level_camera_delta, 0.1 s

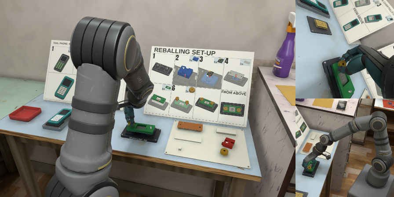R -67 456 700, 0 100 -1, -29 1 96, 16, tips 12 25 104, 20 52 105, 5 54 105. Base. Camera 504, 0 46 89, 100 1 0

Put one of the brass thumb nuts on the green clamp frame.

R500500500500540499485t502515495i499493498m500490496 B500500500
